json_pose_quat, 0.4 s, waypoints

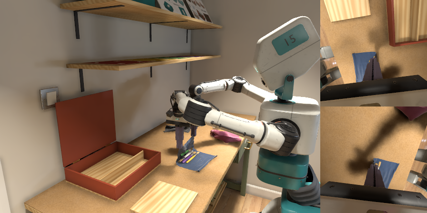R 505 -71 110, 0 4 -100, -100 -2 0, 3. L 502 121 111, 0 -3 -100, 100 1 0, 2. Base. Camera 30 1109 596, 49 -83 -25, -86 -51 -1
{"right": {"position": [0.505, -0.071, 0.110], "rotation": [0.014, -0.713, 0.701, 0.013], "gripper": 0.003}, "left": {"position": [0.502, 0.121, 0.111], "rotation": [0.013, 0.703, 0.711, -0.011], "gripper": 0.002}, "base": [0.000, 0.000, 0.000]}

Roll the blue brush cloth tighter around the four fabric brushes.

{"right": {"position": [0.483, -0.071, 0.098], "rotation": [0.010, -0.710, 0.704, 0.012], "gripper": 0.005}, "left": {"position": [0.482, 0.120, 0.099], "rotation": [0.012, 0.703, 0.711, -0.012], "gripper": 0.000}}
